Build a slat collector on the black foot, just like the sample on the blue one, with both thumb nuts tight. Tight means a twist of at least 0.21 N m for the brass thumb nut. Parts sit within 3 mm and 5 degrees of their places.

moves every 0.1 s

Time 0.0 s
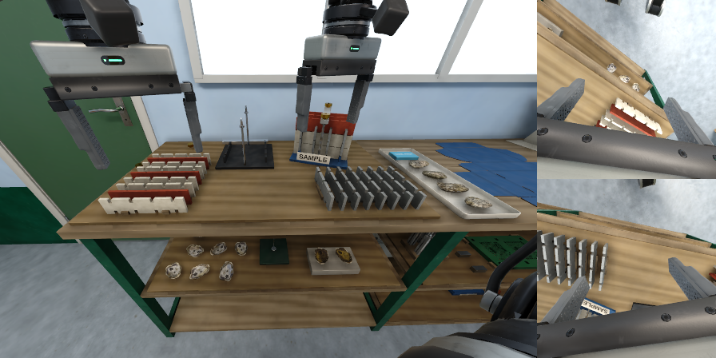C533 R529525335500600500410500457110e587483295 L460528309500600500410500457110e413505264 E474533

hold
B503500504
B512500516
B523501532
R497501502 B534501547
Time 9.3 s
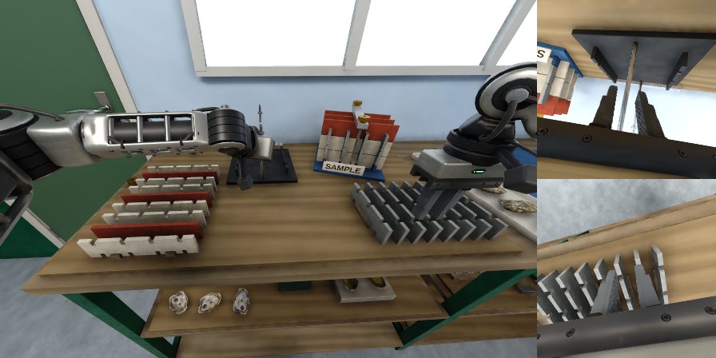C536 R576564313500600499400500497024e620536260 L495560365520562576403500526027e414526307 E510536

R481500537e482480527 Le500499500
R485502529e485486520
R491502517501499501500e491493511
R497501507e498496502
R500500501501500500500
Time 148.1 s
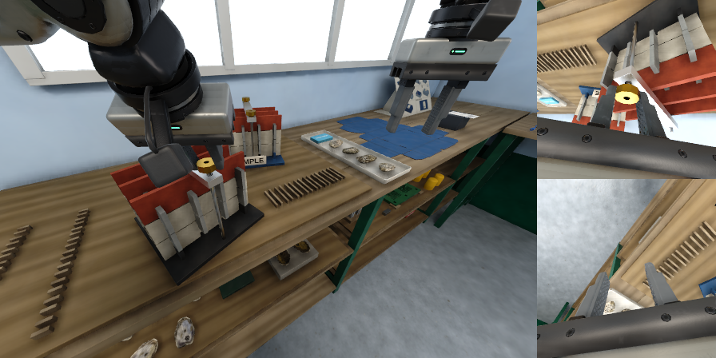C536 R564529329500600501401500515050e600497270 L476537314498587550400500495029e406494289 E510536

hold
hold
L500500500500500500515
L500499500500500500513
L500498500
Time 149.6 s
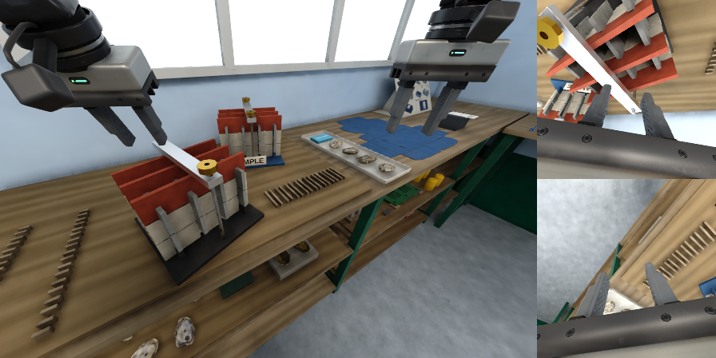C536 R564529329500600501401500515050e600497270 L447531322498593538400501492042e388507278 E510536

L453516513494497500500
L454518513494496500500
L454519512494496500500
L455520512495497500500
L456522511495497500500
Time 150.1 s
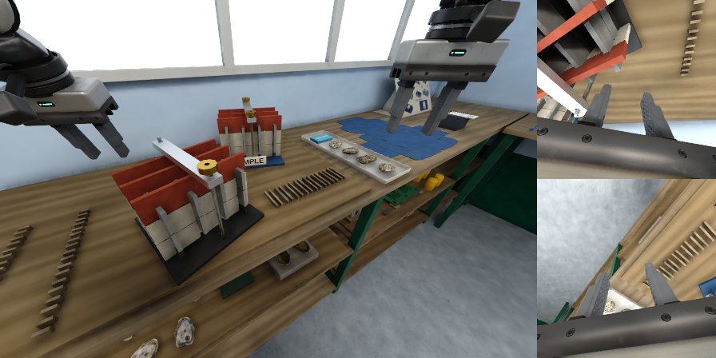C536 R564529329500600501401500515050e600497270 L422541329497596527401500486042e379520269 E510536

L457525511494497500500
L457526510494497499500
L457526510494496499500
L457526510494496499500
L458526510495497500500
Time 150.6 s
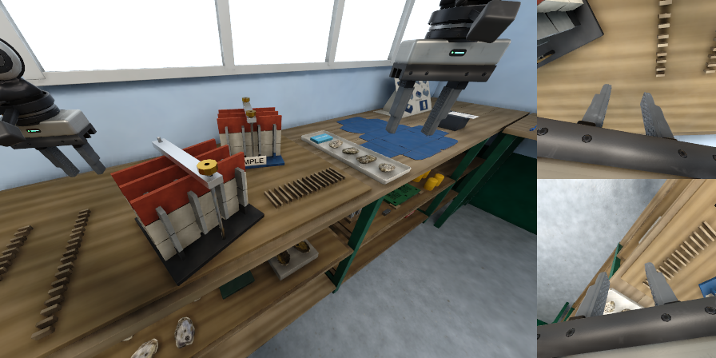C536 R564529329500600501401500515050e600497270 L398556334497599515402501480042e376527263 E510536

L458526510495497499500
L458525510494498499500
L458526510494499499500
L459526510495499499500e504496509
L460525510495499499500
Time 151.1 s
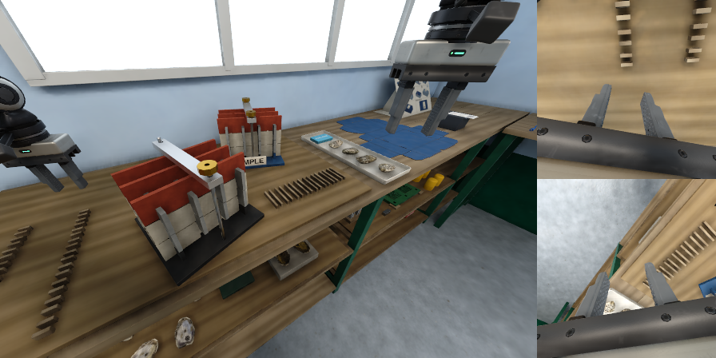C536 R564529329500600501401500515050e600497270 L375571339500600504403501477042e377529265 E510536

L466520510496500500500
L474516508497500500500
L486508504
L496502502
hold
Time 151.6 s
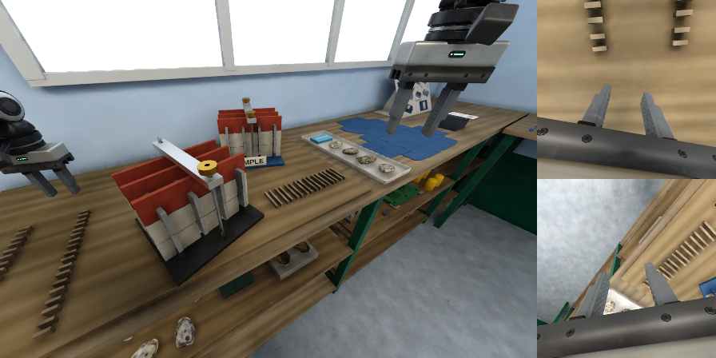C536 R564529329500600501401500515050e600497270 L366576342500600500403500477042e379528271 E510536

hold
hold
hold
B500500505
B500500518
R499500500 L499500499 B500500535
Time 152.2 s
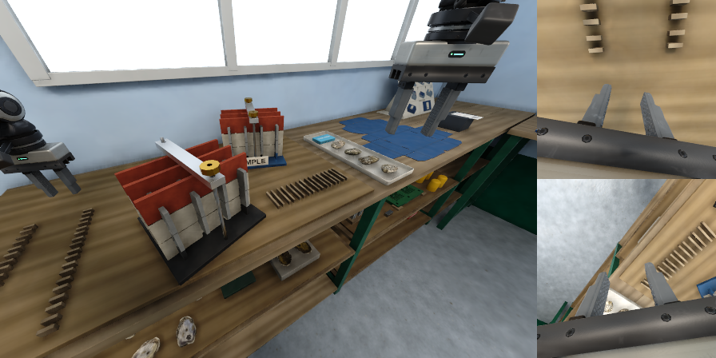C536 R564529329500600501401500515050e600497270 L366576342500600500403500477042e379528271 E510536

B500500550
B500500559
R499500501 L499500499 B500500561
B500500555
R500500500 L500500500 B500500543
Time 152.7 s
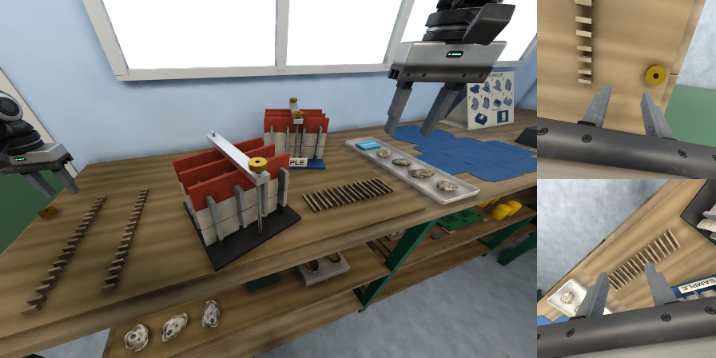C536 R564529329500600500401500515050e600497271 L365576341500600500403500477042e379528270 E510536

B500500526
R502500499 L502500501
L502500502
hold
R500500500
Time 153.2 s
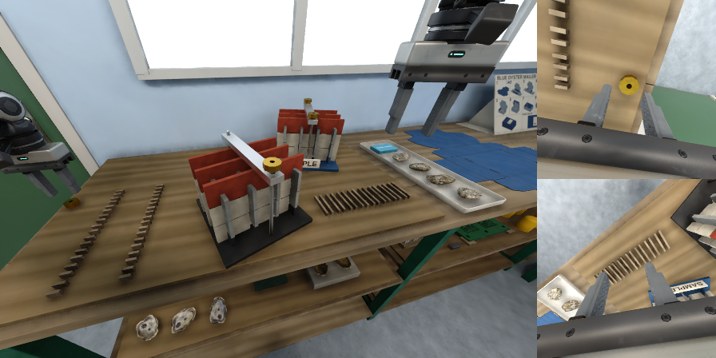C536 R564529329500600501401500515050e600497270 L366576342500600501403500477042e379528271 E510536

hold
hold
L499510499
L497520498
L497524499500499500500
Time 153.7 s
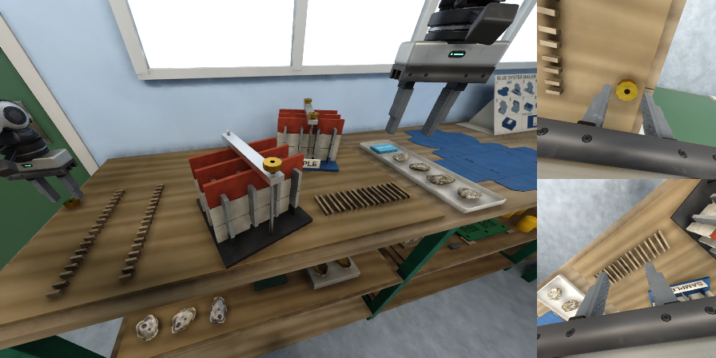C536 R564529329500600501401500515050e600497270 L365582341500600500403500477042e379529271 E510536

L499521500
L500513500
hold
hold
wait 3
L501499501
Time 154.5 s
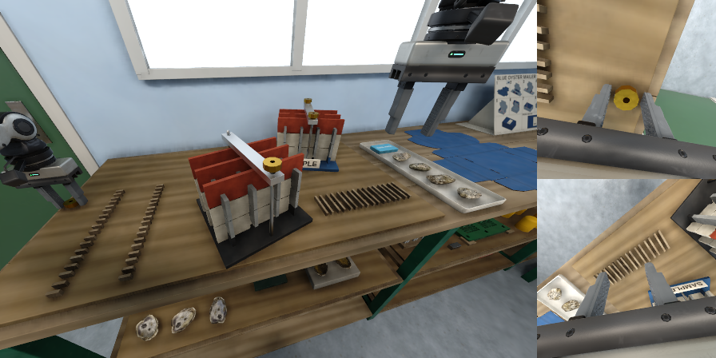C536 R564529329500600501401500515050e600497270 L365586341500600500403500476042e379530270 E510536

hold
hold
hold
L500500500499500500460
L500500500499500500460
L500501500500500500469
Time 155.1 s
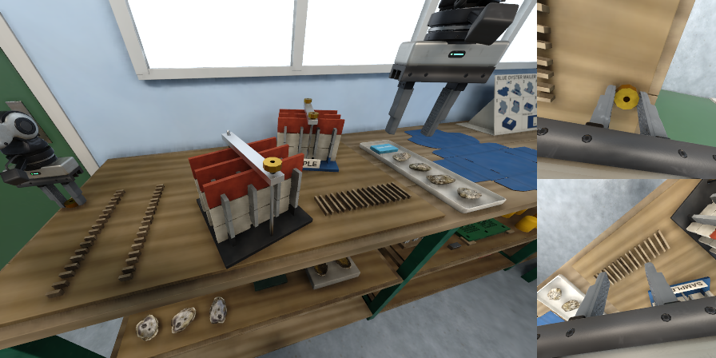C536 R564529329500600501401500515050e600497270 L365586342500600500403500476031e379530271 E510536

hold
L501492500
L505477500500499500500
L514465502500495500500
L526460504500489500500
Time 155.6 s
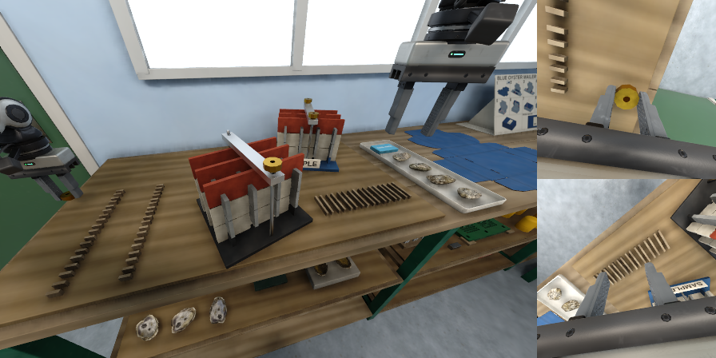C536 R564529329500600501401500515050e600497270 L368577342500600500404500473031e379528271 E510536

L535461506500485500500
L539464507500484500500
L542467507500484500500e508484513
L543469507499484500500e510484514
L544470507500484500500e511487515
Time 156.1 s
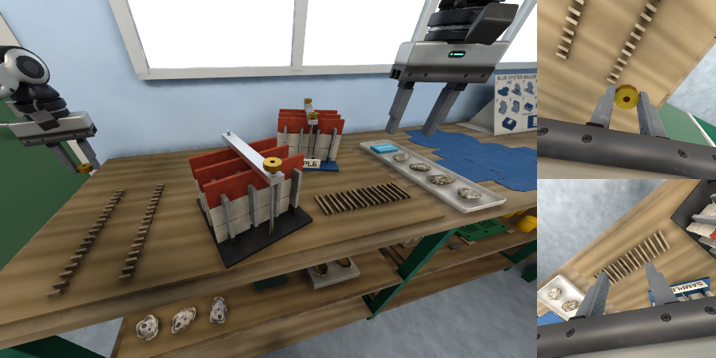C536 R564529329500600501401500515050e600497270 L389558346499600500416500446031e383522276 E510536

L545472507500484499500e513486517
L546472507500484499500
L546474507500484500500
L546475507500484500500
L547475507500484500500
